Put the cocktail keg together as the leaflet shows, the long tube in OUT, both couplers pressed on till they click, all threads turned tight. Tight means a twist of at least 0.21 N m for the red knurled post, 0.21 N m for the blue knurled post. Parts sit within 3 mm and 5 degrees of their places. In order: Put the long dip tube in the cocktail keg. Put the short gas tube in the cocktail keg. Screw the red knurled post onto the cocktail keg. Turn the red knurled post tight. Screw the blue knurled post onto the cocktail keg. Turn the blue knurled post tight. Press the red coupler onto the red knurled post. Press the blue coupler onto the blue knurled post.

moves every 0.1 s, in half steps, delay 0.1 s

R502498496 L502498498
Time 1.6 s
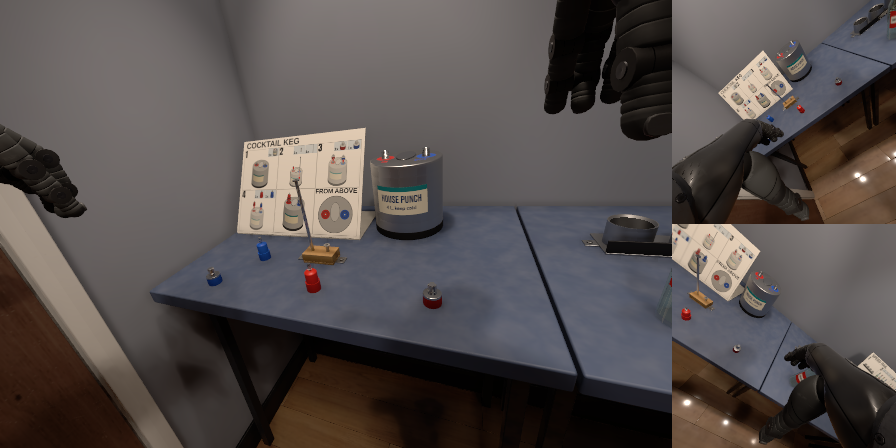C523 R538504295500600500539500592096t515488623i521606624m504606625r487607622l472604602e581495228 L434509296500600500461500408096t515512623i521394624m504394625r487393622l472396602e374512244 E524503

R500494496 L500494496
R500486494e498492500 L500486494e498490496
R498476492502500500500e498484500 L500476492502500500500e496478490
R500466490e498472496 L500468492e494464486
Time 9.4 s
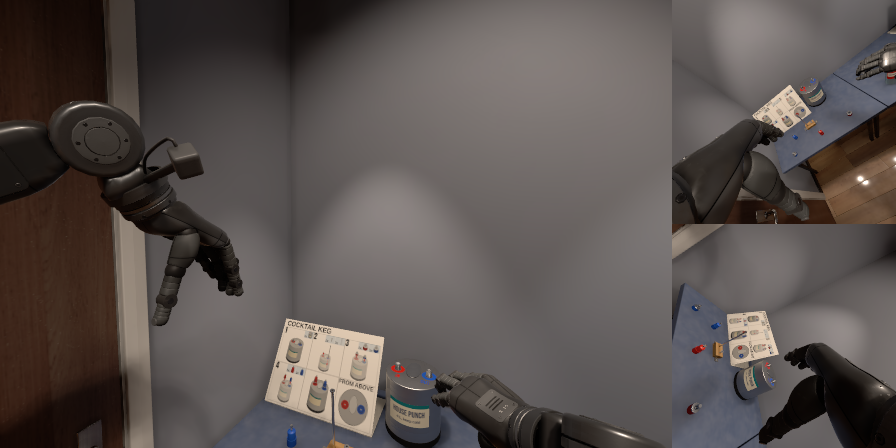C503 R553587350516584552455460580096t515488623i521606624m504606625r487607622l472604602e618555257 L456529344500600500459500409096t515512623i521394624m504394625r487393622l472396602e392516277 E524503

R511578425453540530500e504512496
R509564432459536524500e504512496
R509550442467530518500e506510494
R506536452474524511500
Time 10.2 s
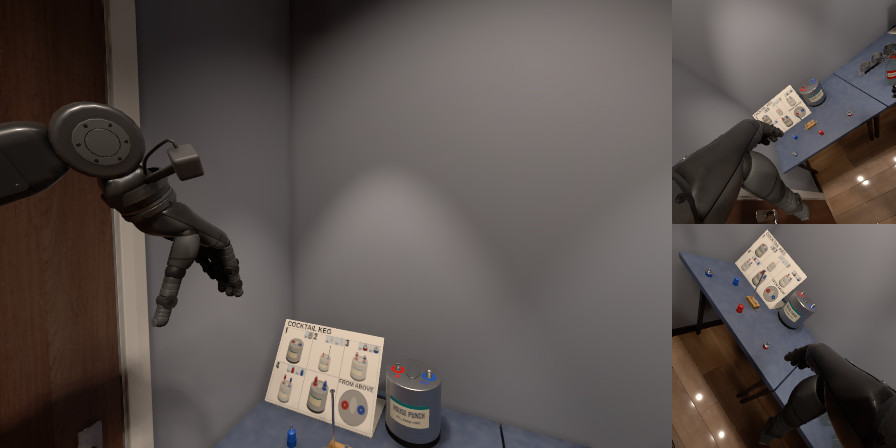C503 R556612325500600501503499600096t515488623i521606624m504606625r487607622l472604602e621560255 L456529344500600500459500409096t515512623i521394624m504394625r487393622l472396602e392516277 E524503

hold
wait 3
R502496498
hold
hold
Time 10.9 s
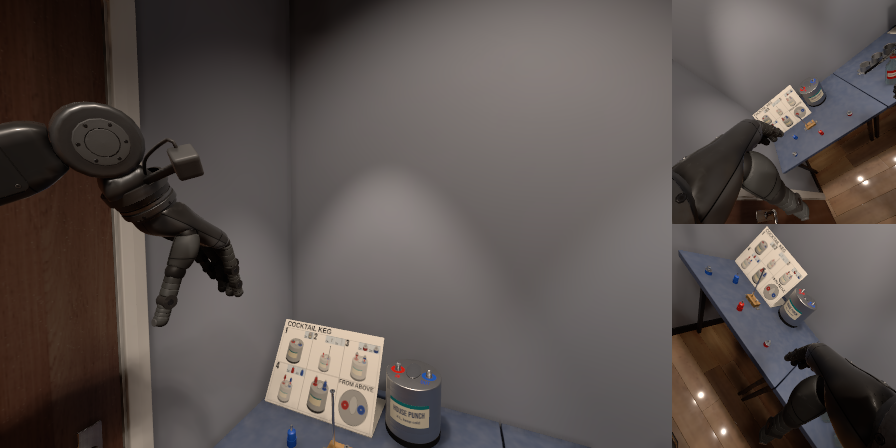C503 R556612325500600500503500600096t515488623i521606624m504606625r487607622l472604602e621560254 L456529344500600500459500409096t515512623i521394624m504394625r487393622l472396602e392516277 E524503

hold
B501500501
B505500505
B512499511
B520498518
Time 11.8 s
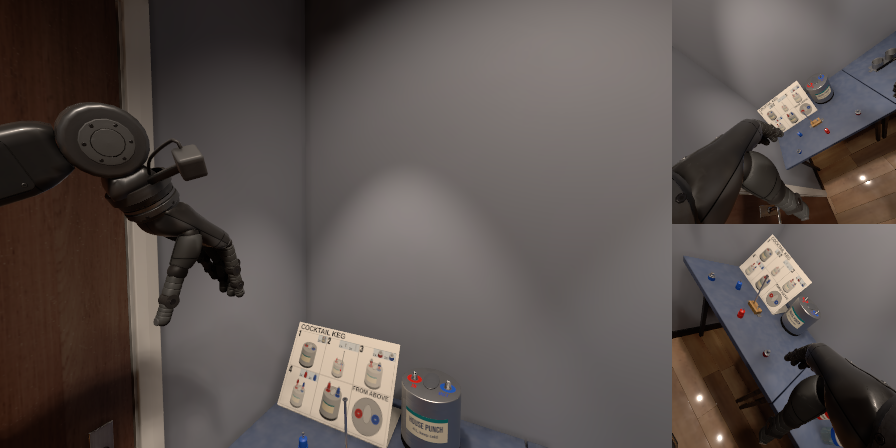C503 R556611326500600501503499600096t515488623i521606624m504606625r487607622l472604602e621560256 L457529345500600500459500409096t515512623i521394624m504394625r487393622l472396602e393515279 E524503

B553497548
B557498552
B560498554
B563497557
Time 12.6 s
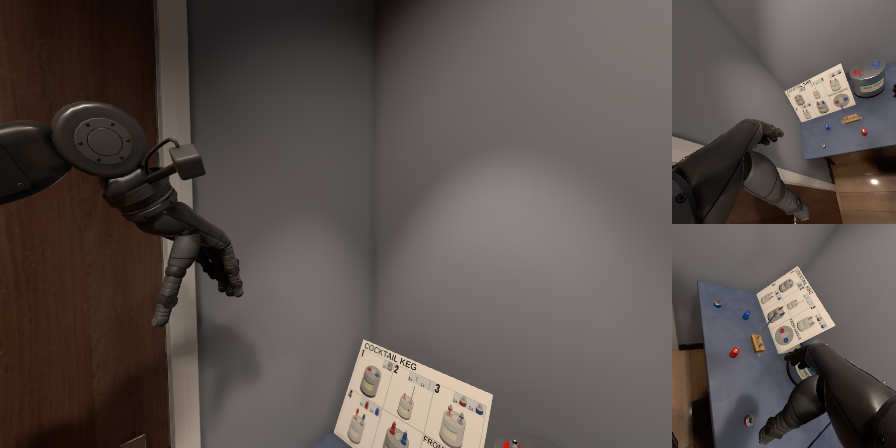C503 R556612325500600500503500600096t515488623i521606624m504606625r487607622l472604602e620560255 L456529344500600500459500409096t515512623i521394624m504394625r487393622l472396602e392516278 E524503

B560498554
B557498551
B552498547
B547497543
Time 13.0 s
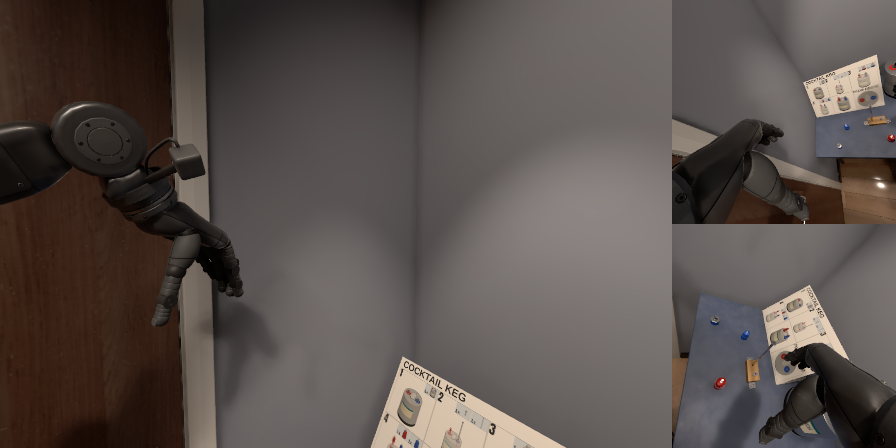C503 R556612325500600500503500600096t515488623i521606624m504606625r487607622l472604602e620560254 L456529344499600500459499409096t515512623i521394624m504394625r487393622l472396602e391516277 E524503

R500498496500500500500 B540497537
B534498531
R500496494 B527498524
B520498517
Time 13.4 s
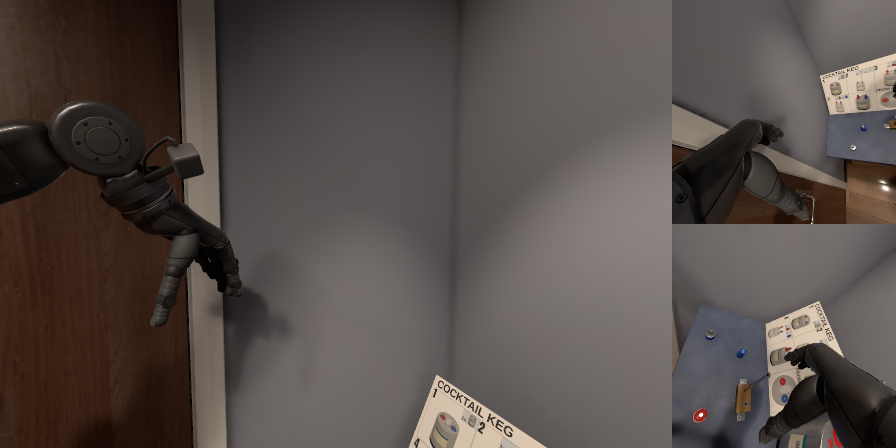C504 R556612324500600500503500600096t515488623i521606624m504606625r487607622l472604602e620560253 L456529344499600500459499409096t515512623i521394624m504394625r487393622l472396602e391516276 E524503

B511499510
hold
hold
hold
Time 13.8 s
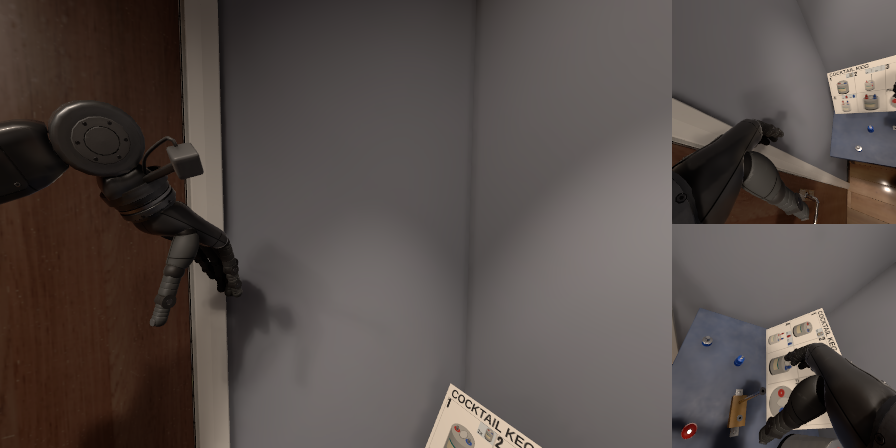C504 R556612324500600500503500600096t515488623i521606624m504606625r487607622l472604602e620560253 L456529343499600500459499409096t515512623i521394624m504394625r487393622l472396602e391516276 E524503

hold
hold
hold
hold
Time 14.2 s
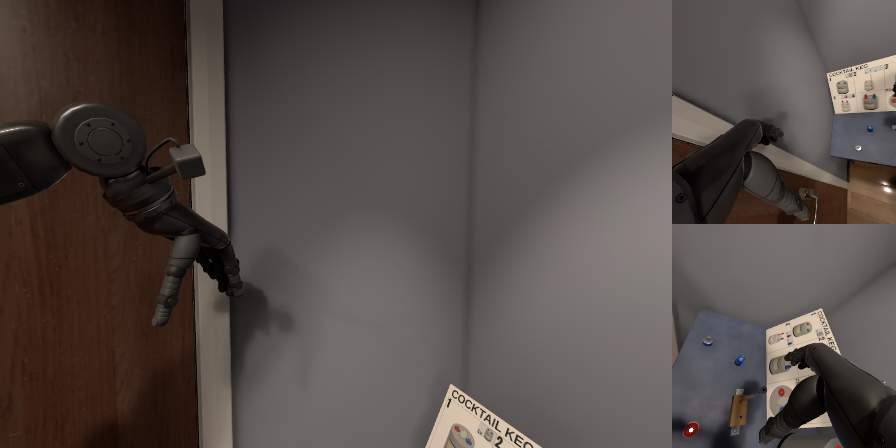C503 R556611325500600500503500600096t515488623i521606624m504606625r487607622l472604602e621560255 L456529344500600500459500409096t515512623i521394624m504394625r487393622l472396602e392516278 E524503

hold
hold
E496504
E479522
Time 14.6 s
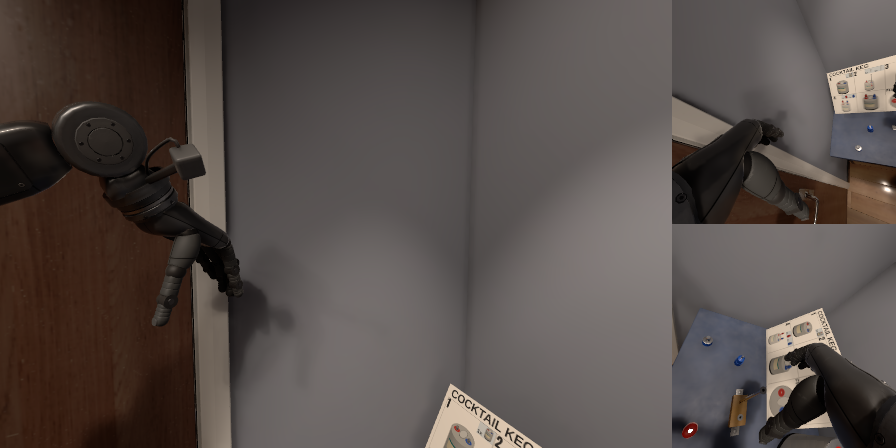C503 R556612325500600500503500600096t515488623i521606624m504606625r487607622l472604602e621560254 L456529344500600500459500409096t515512623i521394624m504394625r487393622l472396602e392516277 E524503

E451553
E418588
E392616
E378631
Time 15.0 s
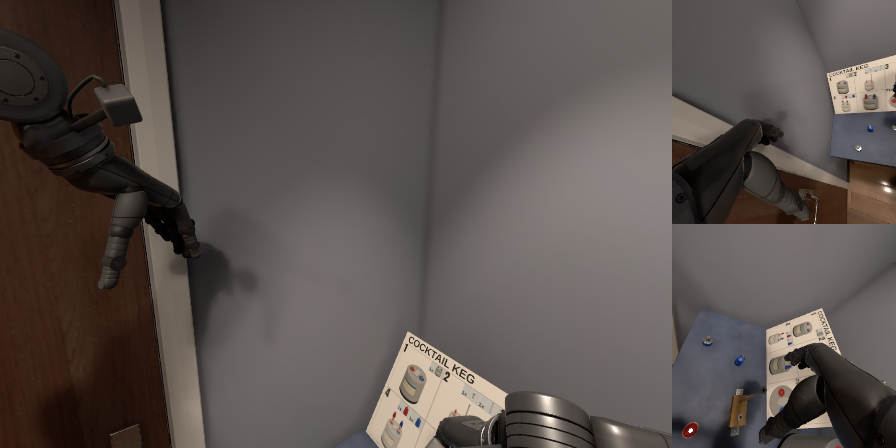C514 R539608333500600500486500599096t515488623i521606624m504606625r487607622l472604602e615556274 L438525335500600500474500403096t515512623i521394624m504394625r487393622l472396602e385512259 E515514

E379630
E394614
E422584
hold
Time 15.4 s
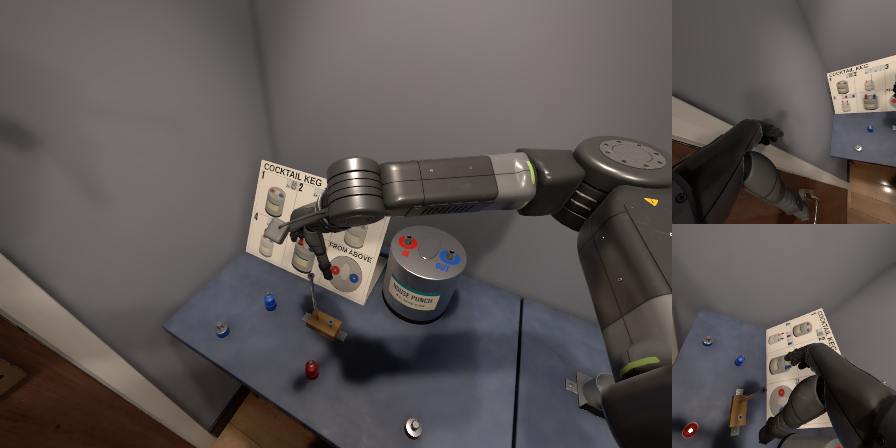C545 R483596343500600500440500580096t515488623i521606624m504606625r487607622l472604602e578545328 L393514296500600500524500403096t515512623i521394624m504394625r487393622l472396602e384500204 E486545

hold
hold
hold
hold
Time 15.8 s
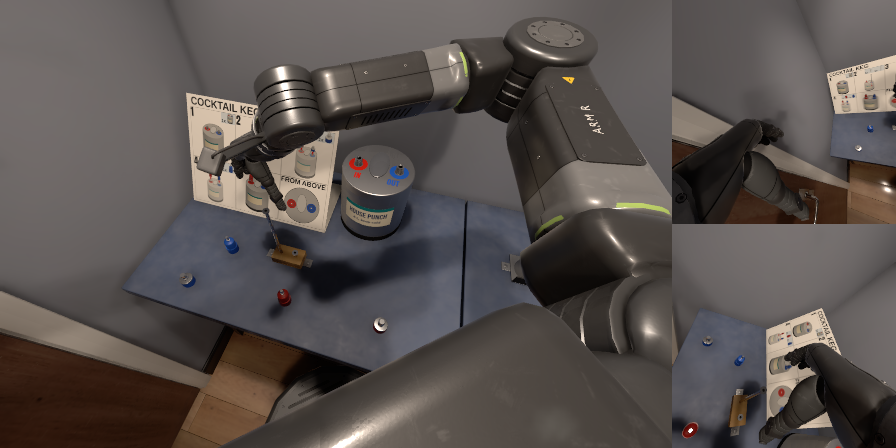C554 R466593341500600500428500570096t515488623i521606624m504606625r487607622l472604602e562542341 L385511281500600500539500408096t515512623i521394624m504394625r487393622l472396602e390497188 E477554

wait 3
Ri501500500r500495501
Rm501500500r500472499l501485506
Ri502500500m502500500r501440477l505454502
Rr502442452l507437477
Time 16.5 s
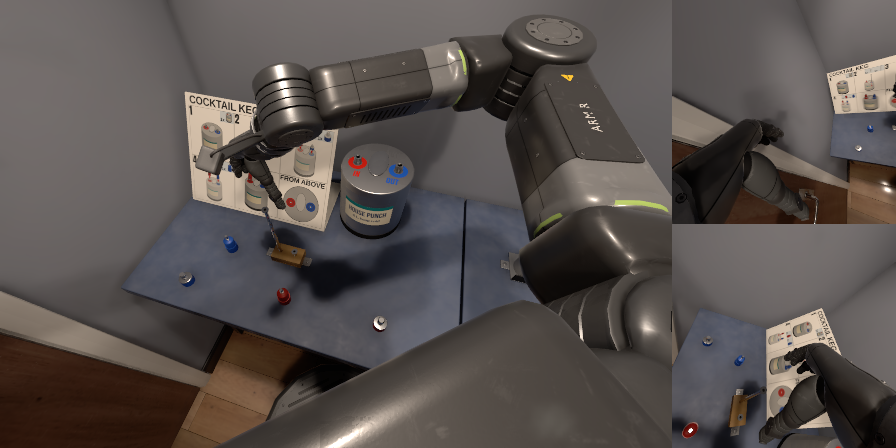C554 R466593341500600500428500570096t515488623i522606624m505606625r487586622l473594607e562542341 L385511281500600500539500408096t515512623i521394624m504394625r487393622l472396602e390497188 E477554

Rr505468448l506454454
Rr502494469l504484460
Rr500500489l501499482
Rl500501494
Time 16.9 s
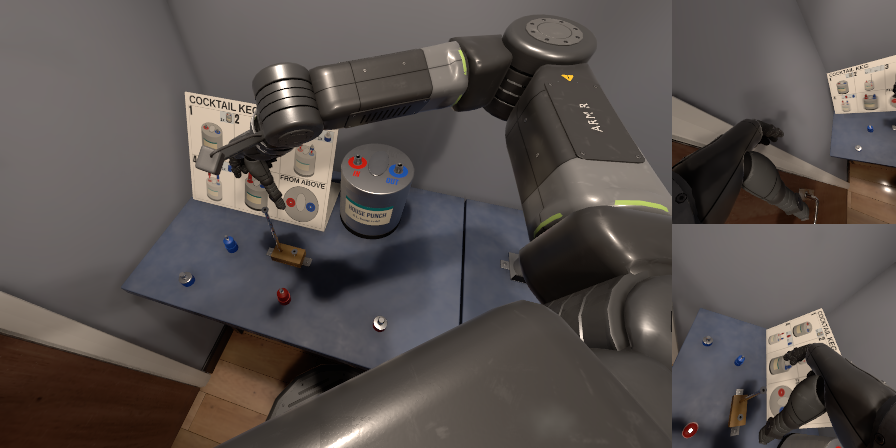C554 R466593341500600500428500570096t515488623i523606624m506606625r490540568l478539564e562542341 L385511281500600500539500408096t515512623i521394624m504394625r487393622l472396602e390497188 E477554

R502502502t500504501i500493501m500496500r500500499l500500496
R498512504t500510501i500487501m500490500
R496526506t500511501i501486501m500488500
R494542508t500512500i501489500m500488500
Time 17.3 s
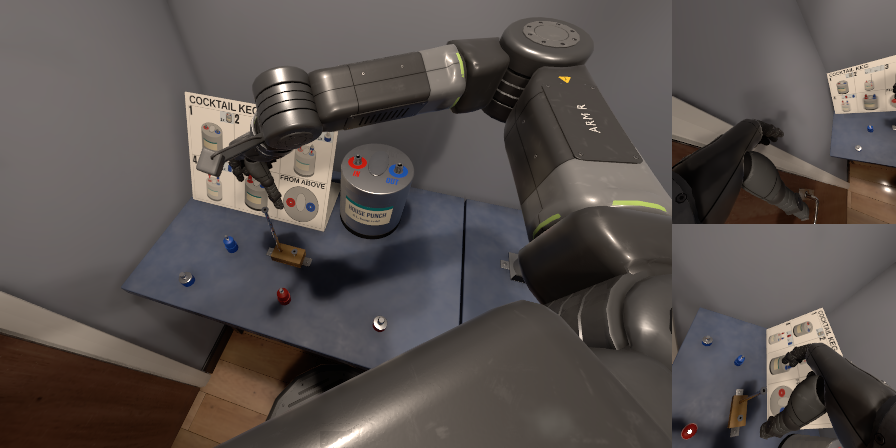C554 R466595342500600500428500570087t515495624i523595626m506599625r490540566l478539560e562543341 L385511281500600500539500408096t515512623i521394624m504394625r487393622l472396602e390497188 E477554

R494546508500498500500t500512500i500489500m500488500
R498536506t500513500i500489500m500488500
R500518502t500513500i500490500m500488500
R502508500t500504500i500495500m500495500
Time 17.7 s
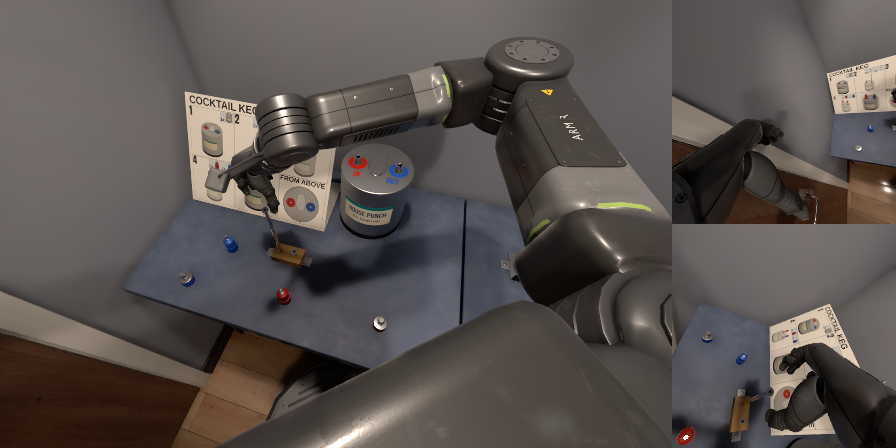C554 R464603343500600500428500569057t515510624i524581626m506584625r490540566l478539560e560548342 L385511281500600499539500408096t515512623i521394624m504394625r487393622l472396602e390497188 E477554

Rt500503500i500497500m501495500
Rt500503500
Rt500499500m500499500
Rt500505499i500497499m500497499r500500499l501500499
Rt500501500i500500499m500499500r499500500l501500500
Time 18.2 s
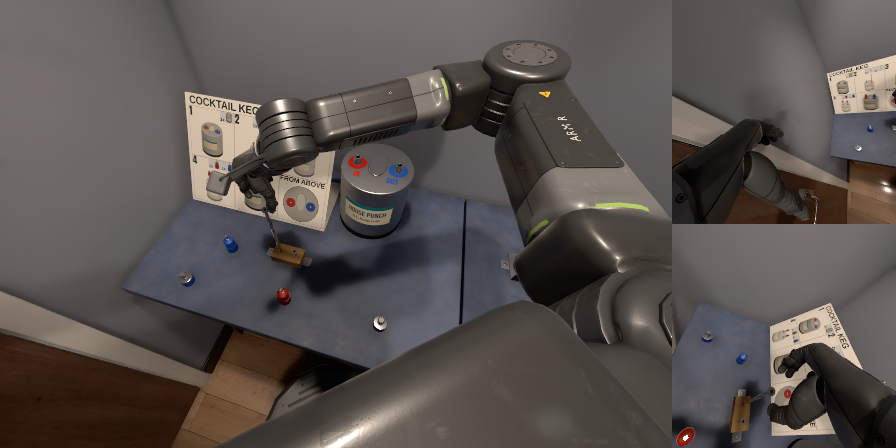C554 R464604343500600500428500569044t515517624i524575625m506576625r490540566l479539559e560548342 L385511281500600500539500408096t515512623i521394624m504394625r487393622l472396602e390497188 E477554

R504500502t500506500i500496500m500495500
R504506502
R504518502t500504500m500495500
R506532502t500504500i500495500m500495500r501500500
R506540504i500496500
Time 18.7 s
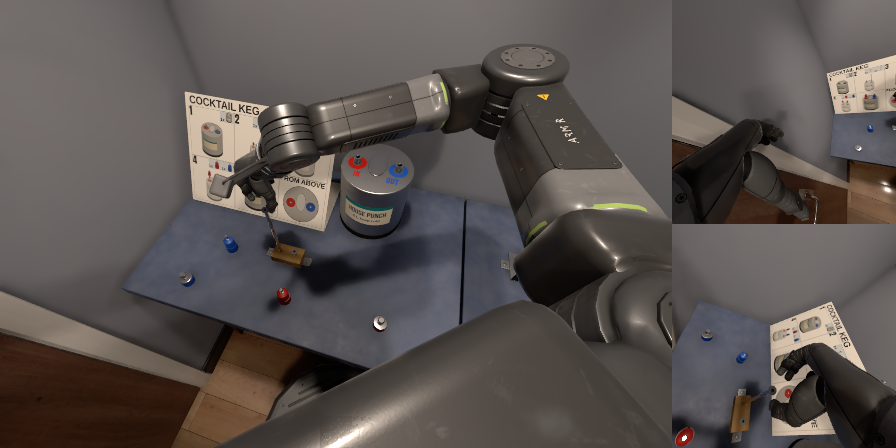C554 R465607343500600500428500569036t515521624i524572625m506571625r490540566l479539560e560549342 L385511281500600500539500408096t515512623i521394624m504394625r487393622l472396602e390497188 E477554

R506538504t500501500i500499500m499500500e502514500
R504532502t500506499i500497499m500497499r500500499l500500499
R502522500t499500500i500499500m500499500r499500500l500501500
R502510500t500502500l500501500
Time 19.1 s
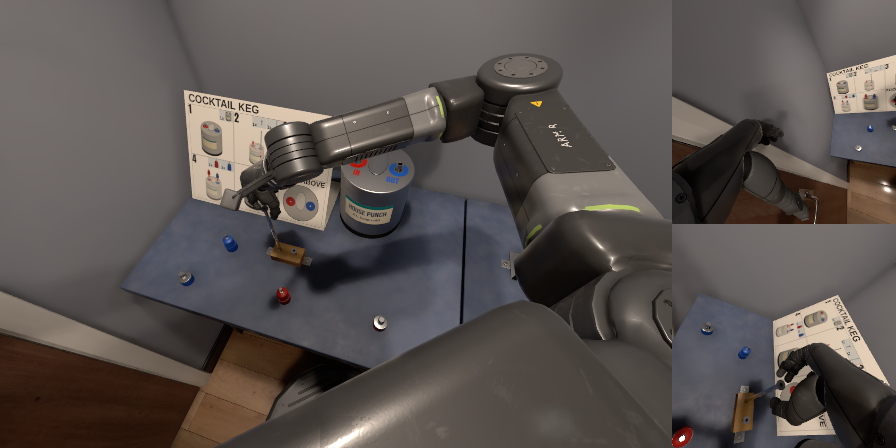C554 R465614344500600500428500569027t515526624i524568625m506568625r490540566l479539559e561552341 L385510281500600499539500408096t515512623i521394624m504394625r487393622l472396602e390497188 E477554

Rt500507498i499496499m500497499r500500498l500500499
R502500500t500500501i500501500m500501500r501500500l500499500
Rt500498501
Rm500502501r500500501
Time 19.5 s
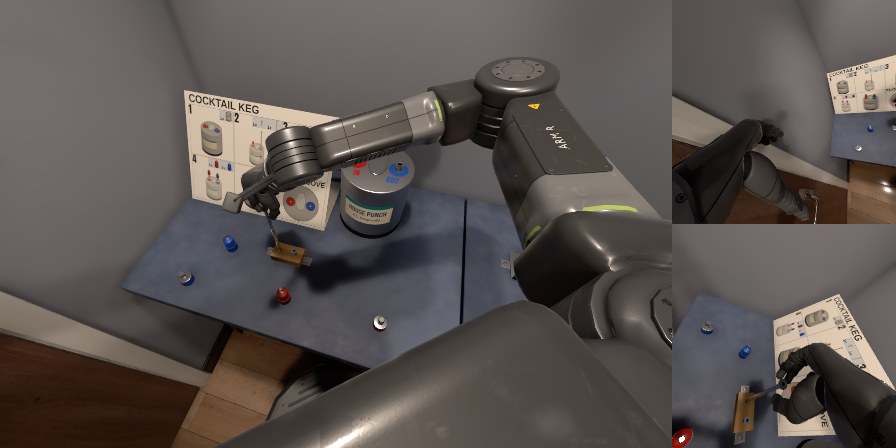C554 R465615344500600500428500569024t515528624i523567625m506567625r490540565l478539559e561553342 L385510281500600500539500408096t515512623i521394624m504394625r487393622l472396602e390497188 E477554

Rt500504500i500496500m500496500
Rt500506500i500496500
Rt500506500i500496500m500495500
Rt500505500i500496500m500496500
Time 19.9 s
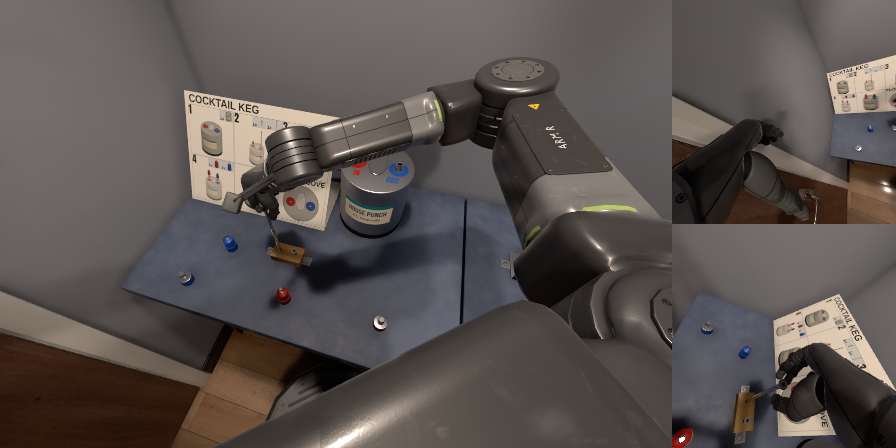C554 R465615344500600500428500569020t515530625i524565625m506565625r490540566l478539559e560553342 L385510281500600500539500408096t515512623i521394624m504394625r487393622l472396602e390497188 E477554

Rt500505500i500496500m500496500
Rt500505500i500496500m500495500
Rt500505500i500496500m500496500
Rt500505500i500496500m500496500
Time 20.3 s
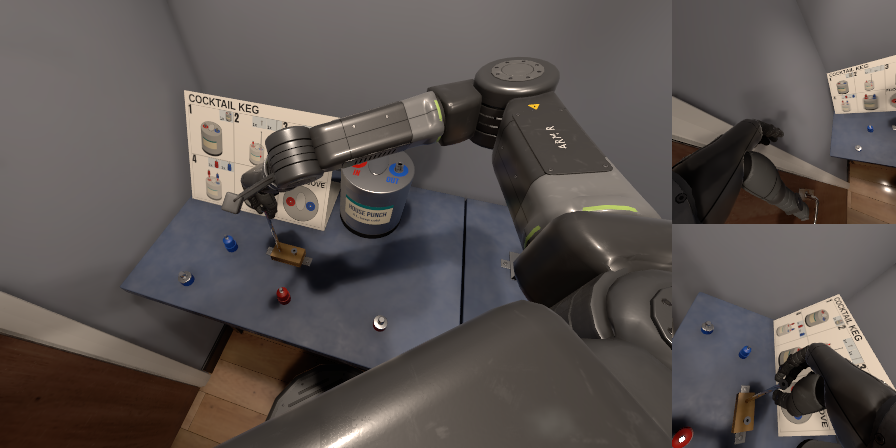C554 R465615344500600500428500569009t515536625i524560625m506559625r490540566l478539559e560553342 L385510281500600500539500408096t515512623i521394624m504394625r487393622l472396602e390497188 E477554

Rt500505500i500495500m500495500
Rt500505500i500495500
Rt500501500i499500500m500495500
Rt500504499i499498499m500500499
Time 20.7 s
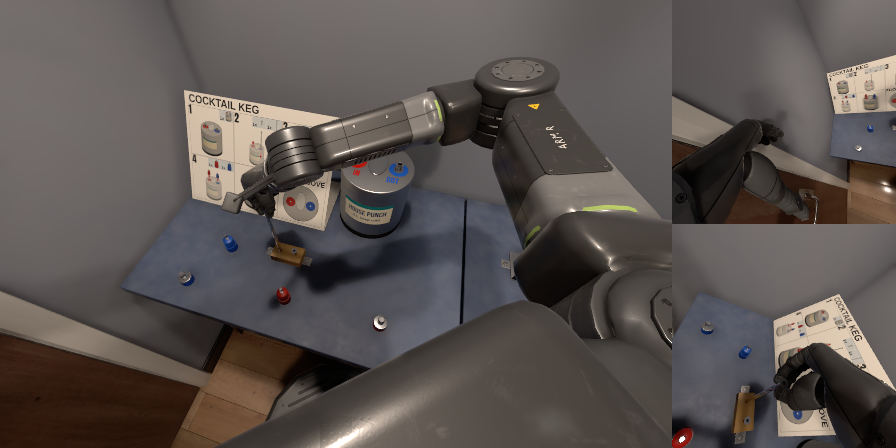C554 R465614344500600500428500569000t515540625i524557626m506554625r490540566l478539559e560553342 L385510281500600500539500408096t515512623i521394624m504394625r487393622l472396602e390497188 E477554

R502498500t501505498r500500499l500501499
R502494500i500496499m500501500r500500498l501501498
R502486500r500500497
R502476500r500501498l500500498
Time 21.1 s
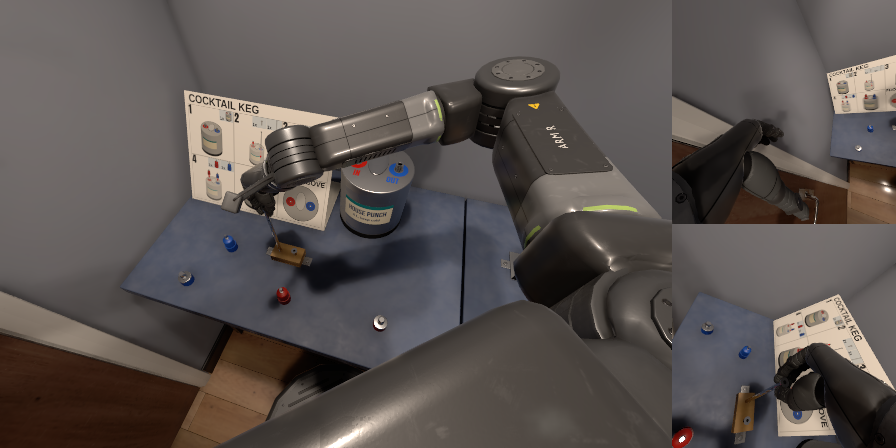C554 R465614344500600500428500569000t515541624i524557626m506554625r490540564l479539558e560553341 L385510281500600500539500408096t515512623i521394624m504394625r487393622l472396602e390497188 E477554

R502468500
R502460500
R502454500
R502446500
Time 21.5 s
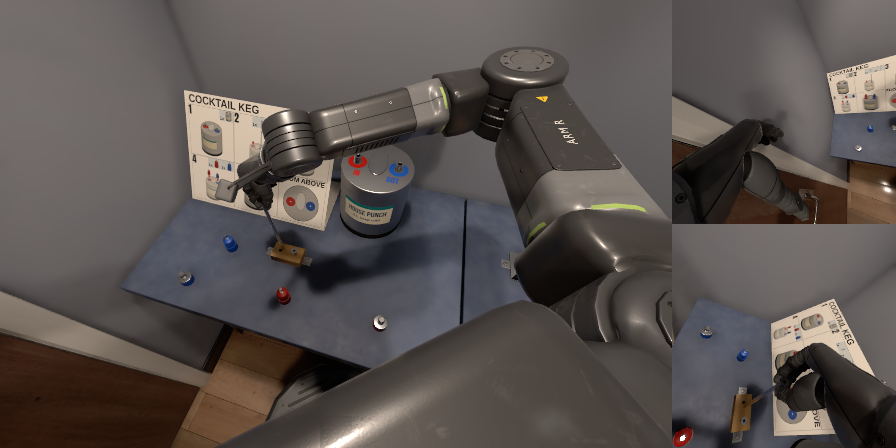C554 R465607344500600500428500569000t515541624i524557626m506553625r490541563l478539557e561550342 L385510281500600500539500408096t515512623i521394624m504394625r487393622l472396602e390497188 E477554

R504438500
R508434502500498500500e512460497
R514430503500494500500e518458493
R522428505500490500500e530458491
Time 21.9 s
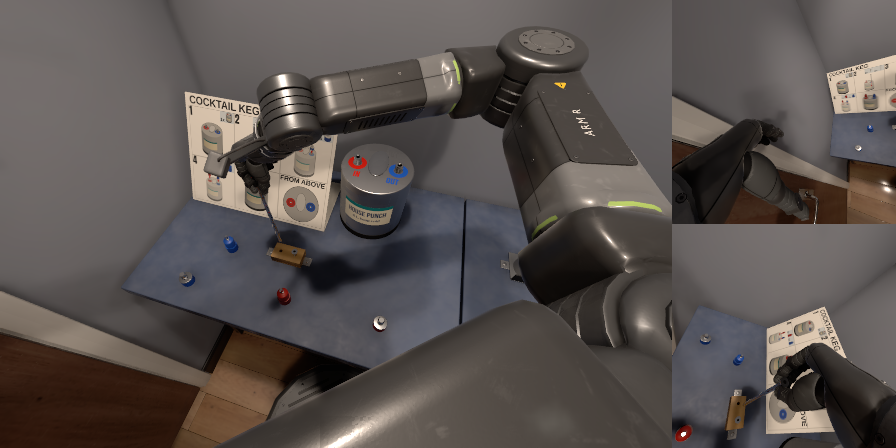C554 R466596344500600500427500568000t515541624i524557626m506553625r490541563l478539557e562546341 L384512281500600500539500408096t515512623i521394624m504394625r487393622l472396602e390498188 E477554

R534432506498486500500
R545422512500480502500
R557432515500476500500
R569432521500472500500
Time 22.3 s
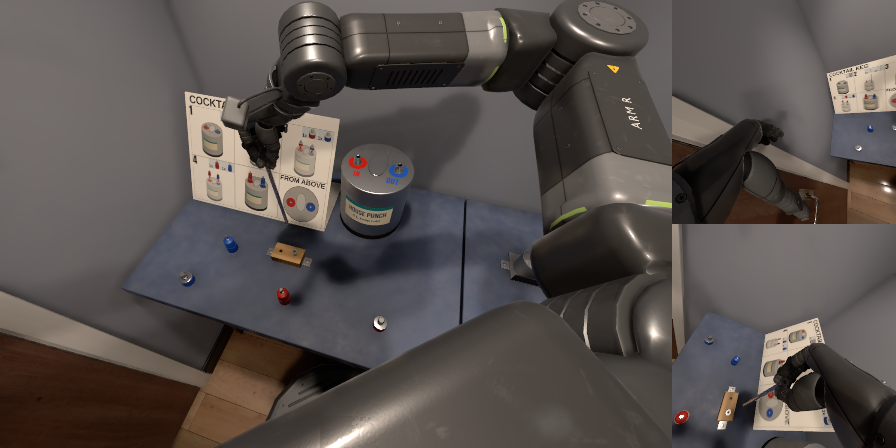C554 R473581346500600500419500559000t515541624i524557626m506553625r490541563l478539557e571538339 L385511281500600500539500408096t515512623i521394624m504394625r487393622l472396602e390497188 E477554

R577432526498468500500
R585438530498464500500
R588442534500464500500
R592448536500464500500
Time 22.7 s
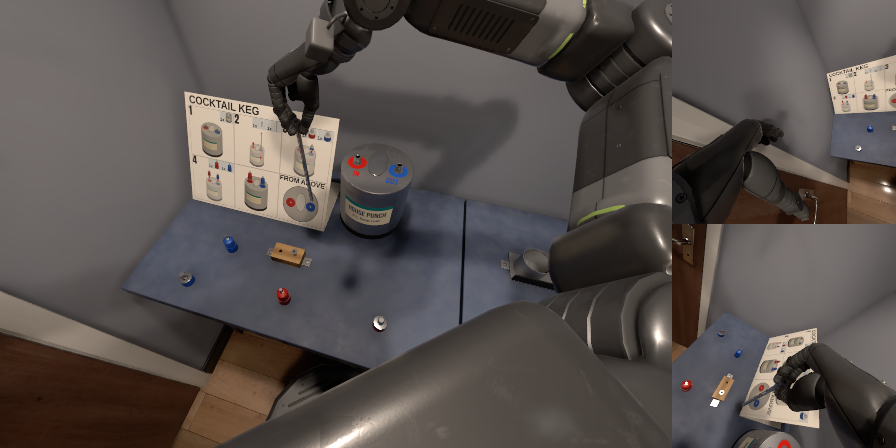C554 R489567352500600500408500539000t515541624i524557626m506553625r490541563l478539557e585536333 L384511281500600500539500408096t515512623i521394624m504394625r487393622l472396602e390497188 E477554

R594454538500464500500e543500472
R596458538500464498500
R596462540500464498500
R596470540500462500500
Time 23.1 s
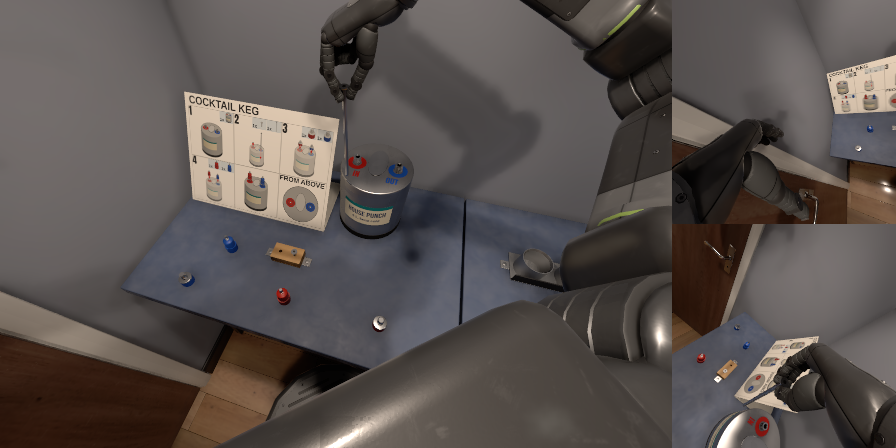C554 R508558361500600500401500514000t515541624i524557626m506553625r490541563l478539557e595537327 L384511281500600500539500408096t515512623i521394624m504394625r487393622l472396602e390497188 E477554

R594478540500464500500
R590486538500466498500
R582496534500468498500
R567504527500472498500
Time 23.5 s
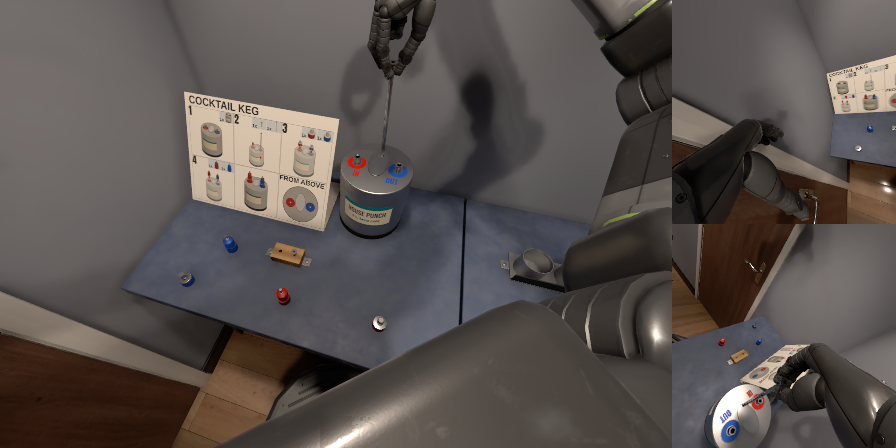C554 R527554370499600500401499489000t515541624i524557626m506553625r490541563l478539557e598539326 L384511281500600500539500408096t515512623i521394624m504394625r487393622l472396602e390497188 E477554

R553508522500478498500e498498500
R541512516500484498500
R529512511500488498500
R516512505
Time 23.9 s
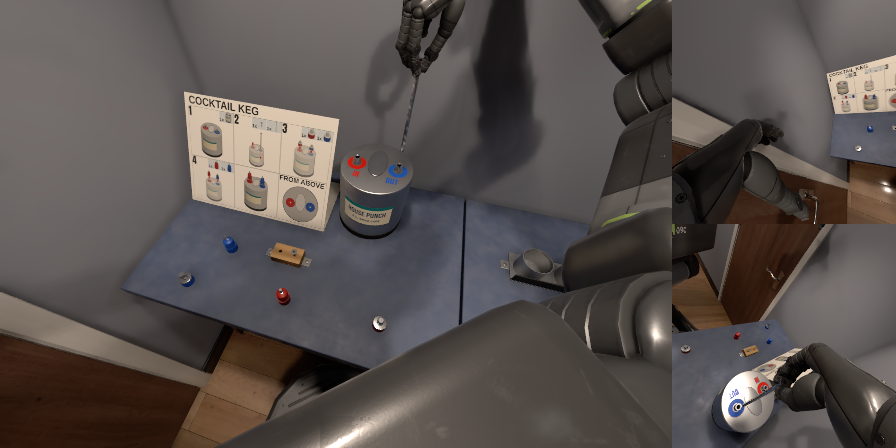C554 R537556374499600499403499474000t515541624i524557626m506553625r490541563l478539557e598539326 L384511281500600500539500408096t515512623i521394624m504394625r487393622l472396602e390497188 E477554

R506508504
R502504502
R500500500502498500500
hold
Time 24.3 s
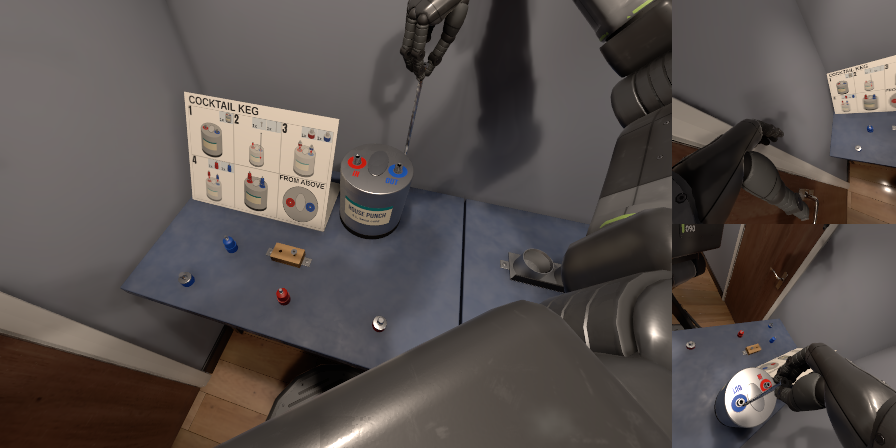C554 R539557375500600499404500473000t515541624i524557626m506553625r490541563l478539557e598540326 L384511281500600499539500408096t515512623i521394624m504394625r487393622l472396602e390497188 E477554

R500498498500500500500
hold
hold
hold
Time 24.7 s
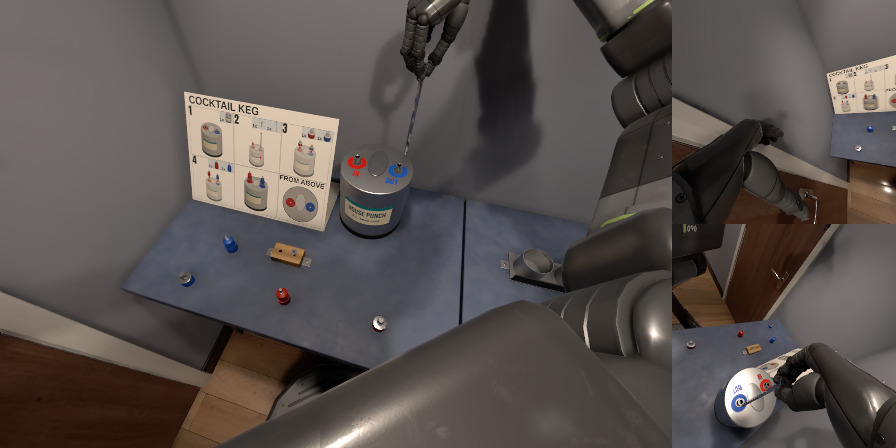C554 R539557375500600500404500472000t515541624i524557626m506553625r490541563l478539557e598540326 L384511281500600499539500408096t515512623i521394624m504394625r487393622l472396602e390497188 E477554

hold
R498498500
hold
R498498498
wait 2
R500502500
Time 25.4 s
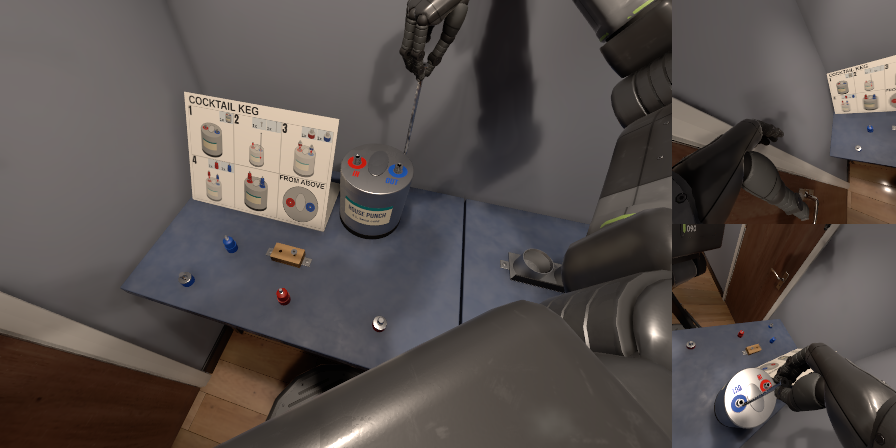C554 R539557375500600500404500472000t515541624i524557626m506553625r490541563l478539557e598540326 L384511281500600499539500408096t515512623i521394624m504394625r487393622l472396602e390497188 E477554

R500504502498500502500
R500508502
R500510502496500504500
R500512502496500504500
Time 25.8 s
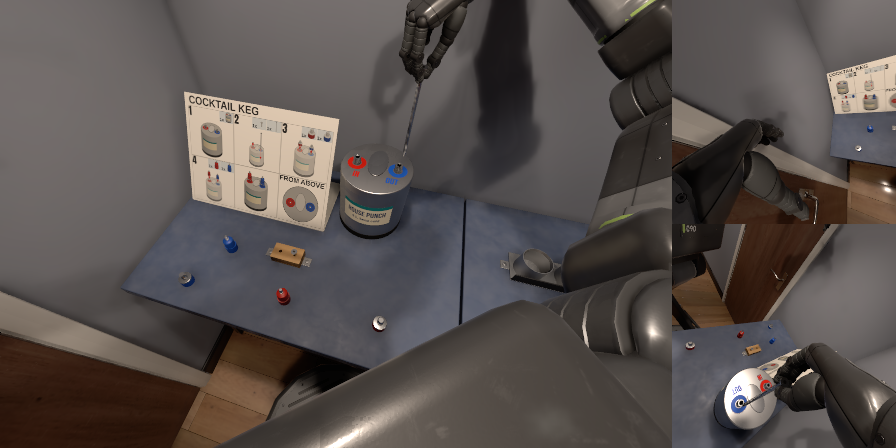C554 R539559375499600499404498472000t515541624i524557626m506553625r490541563l478539557e598541326 L384511281500600499539500408096t515512623i521394624m504394625r487393622l472396602e390497188 E477554

R500510502496500504500
R500508500496500504500
R500504500
R500502500
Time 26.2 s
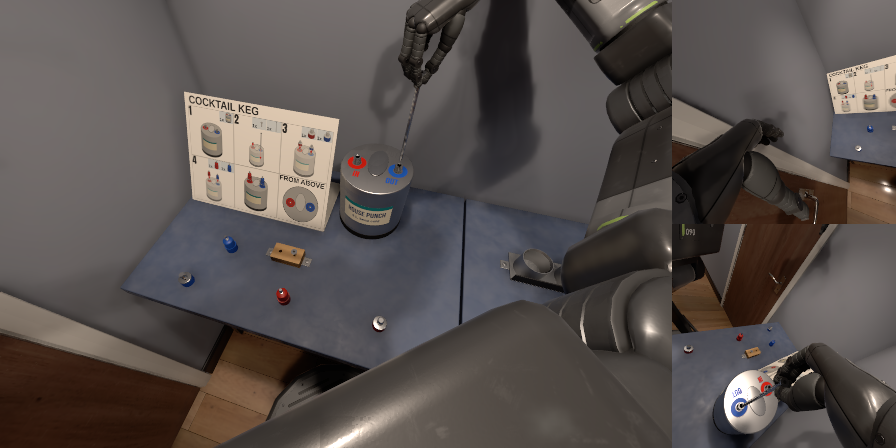C554 R539561375495600495404494472000t515541624i524557626m506553625r490541563l478539557e598542326 L384511281500600499539500408096t515512623i521394624m504394625r487393622l472396602e390497188 E477554

hold
hold
hold
hold
hold
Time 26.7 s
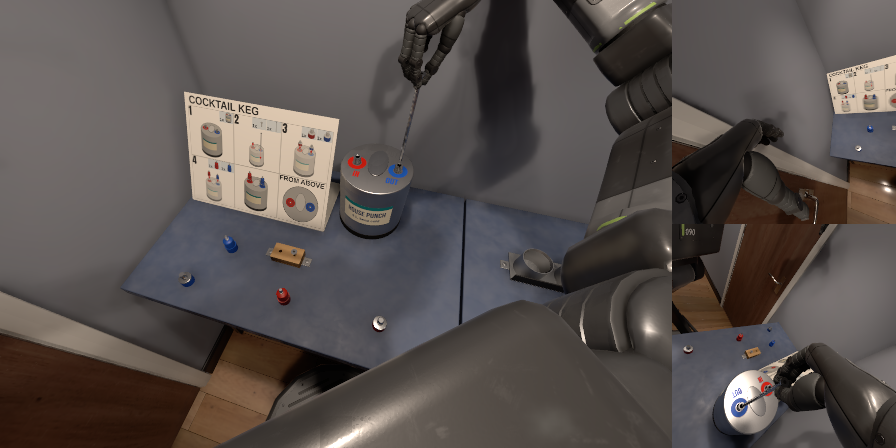C554 R539561375495600495404494472000t515541624i524557626m506553625r490541563l478539557e598542326 L384511281500600499539500408096t515512623i521394624m504394625r487393622l472396602e390497188 E477554

hold
R500500500
R500502498
R500506498
R500510498
R500514498
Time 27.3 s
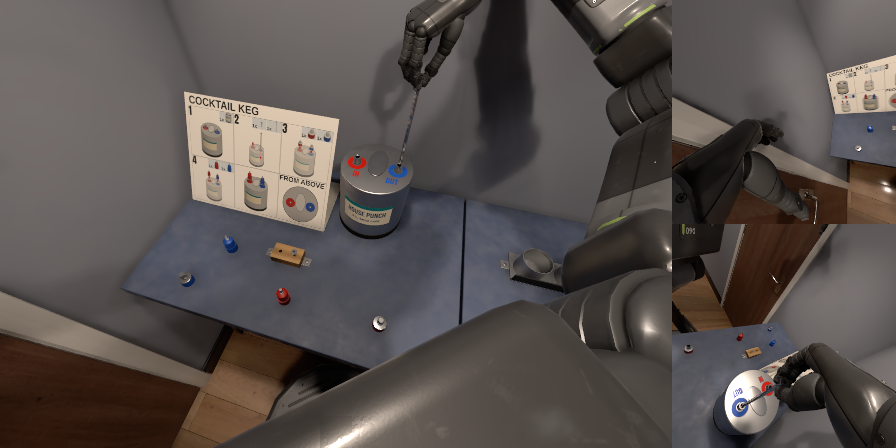C554 R539563375495600495404494472000t515541624i524557626m506553625r490541563l478539557e598543326 L384511281500600499539500408096t515512623i521394624m504394625r487393622l472396602e390497188 E477554

R498516500
R498520500
R500522500
R502524500
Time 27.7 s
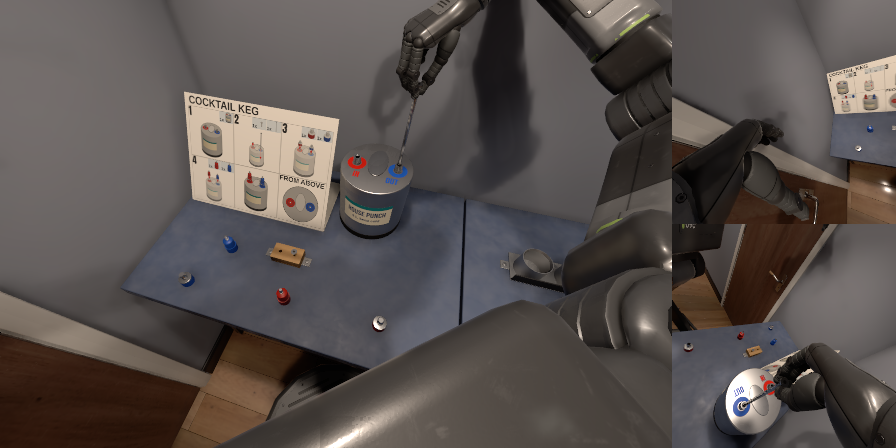C554 R539567375496600495404494472000t515541624i524557626m506553625r490541563l478539557e599544326 L384511281500600499539500408096t515512623i521394624m504394625r487393622l472396602e390497188 E477554

R502526500
R500520500
R500512498
R498506498
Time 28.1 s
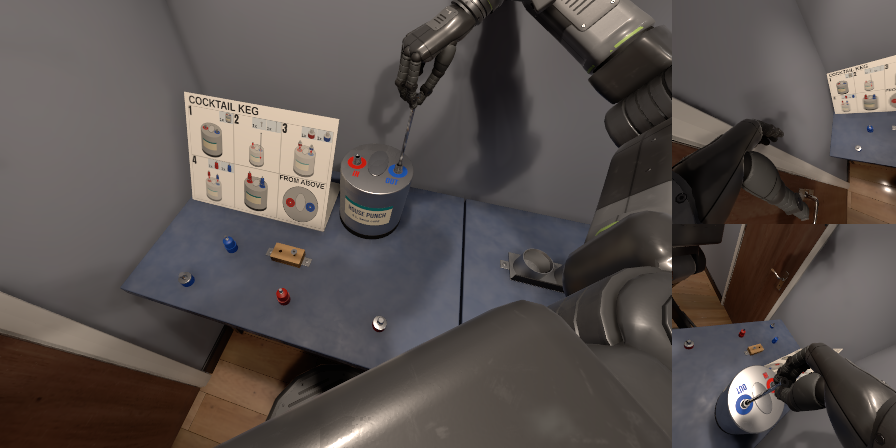C554 R539571375495600495404494472000t515541624i524557626m506553625r490541563l478539557e600546325 L384511281500600499539500408096t515512623i521394624m504394625r487393622l472396602e390497188 E477554

hold
hold
hold
R500508500
R500520500
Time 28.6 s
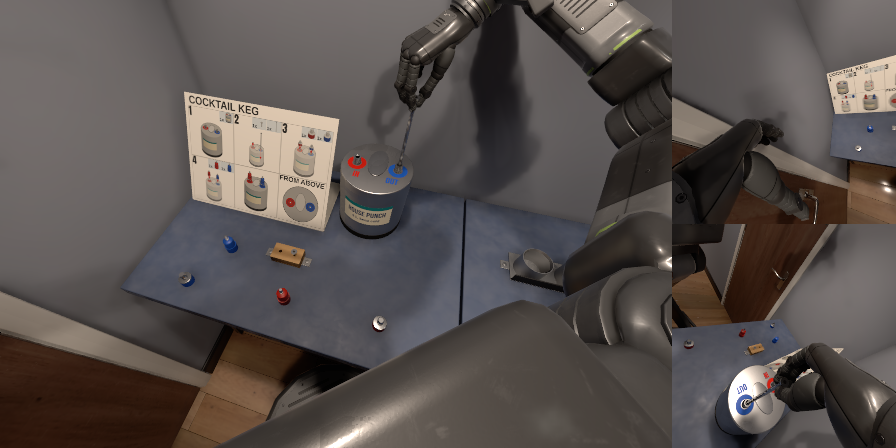C554 R539572375495600495404494472000t515541624i524557626m506553625r490541563l478539557e600546325 L384511281500600499539500408096t515512623i521394624m504394625r487393622l472396602e390497188 E477554

R500540500e508510494
R500556500e510510492
R500568500
R500570500
